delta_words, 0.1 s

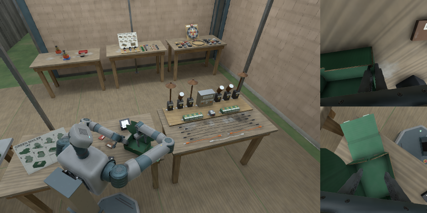R -195 1355 1014, 0 100 0, -77 0 -63, 70. L -365 1425 1077, 20 88 42, -90 0 44, 8. Base. Camera 1474, -1 65 76, 100 1 0

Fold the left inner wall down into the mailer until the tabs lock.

R left 46 up 5 away 22 cw 25 L away 1 tipaway 0 close 2 B500500500
